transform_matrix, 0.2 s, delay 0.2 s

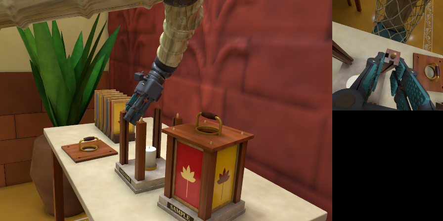R 617 -29 966, -59 1 -81, 0 100 1, 23. Base. Camera 223 -915 1233, 50 83 -24, 86 -51 5
matrix: -0.810 0.005 -0.587 0.617 -0.002 1.000 0.010 -0.029 0.587 0.009 -0.810 0.966; gripper: 0.023
base: 0.000 0.000 0.000

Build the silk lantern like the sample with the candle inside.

matrix: -0.811 0.004 -0.585 0.618 -0.002 1.000 0.009 -0.028 0.585 0.008 -0.811 0.966; gripper: 0.048
